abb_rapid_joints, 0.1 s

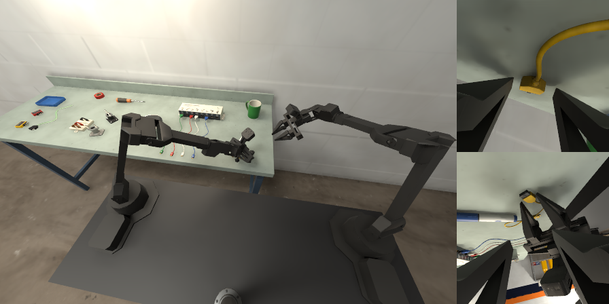R joints 24 23 89 55 71 -104, 422 -130 119, -23 75 -62, -95 -31 -1, 37. L joints 60 30 97 -66 11 74, 390 -24 17, 52 -55 -65, 72 69 -1, 37. Camera -132 12 641, 62 10 -78, 16 -99 0
T_ROB_R: MoveAbsJ [24.5,22.7,88.8,55.5,71.4,-104.1], vmax, fine, tool0;
T_ROB_R: g_MoveTo 36.9;
T_ROB_L: MoveAbsJ [59.8,30.3,96.5,-65.5,11.2,74.3], vmax, fine, tool0;
T_ROB_L: g_MoveTo 37.0;

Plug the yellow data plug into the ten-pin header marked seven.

T_ROB_R: g_MoveTo 36.8;
T_ROB_L: MoveAbsJ [59.8,30.7,96.1,-66.2,11.1,74.8], vmax, fine, tool0;
